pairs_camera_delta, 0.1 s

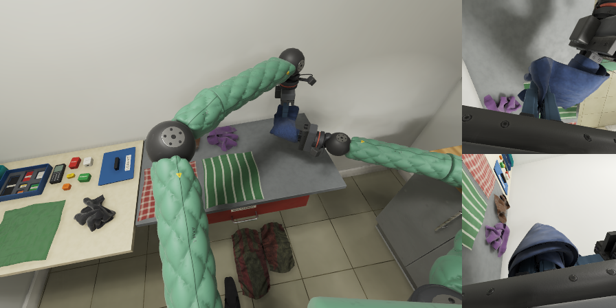R 202 -86 925, -94 -24 23, -4 -61 -79, 4. L 214 -161 938, 6 70 71, -14 71 -69, 6. Base. Camera 1645, -7 -65 -75

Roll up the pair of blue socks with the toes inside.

R: position x=-1 y=+0 z=+0 rotation rx=+0.4 ry=+0.2 rz=-0.1 grip=-4 | L: position x=+0 y=+0 z=+0 rotation rx=+0.0 ry=+0.1 rz=+0.0 grip=-2 | base forward=+0 left=+0 turn_left=+0.0
